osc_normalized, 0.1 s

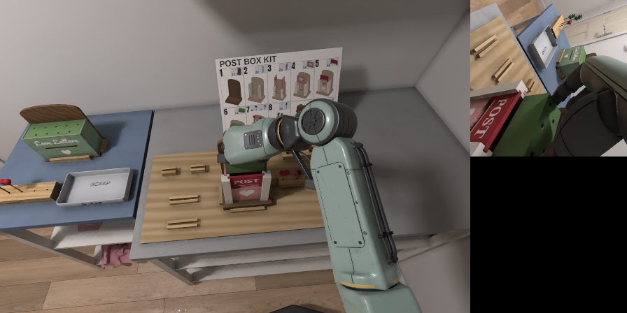R 614 51 1020, 49 -8 -87, 21 98 2, 68, tips 20 -6 149, 20 109 150, 8 54 76, -13 51 68. Base. Camera 283 143 1506, 56 -12 -82, -28 -96 -5

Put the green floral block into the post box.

[0.000, 0.001, -0.016, 0.000, 0.000, 0.000, 0.08, 0.000, 0.000, 0.000, 0.000, 0.000, 0.000, 0.000, 0.000, 0.000, 0.000, 0.000, 0.000, 0.000, 0.000, 0.000]
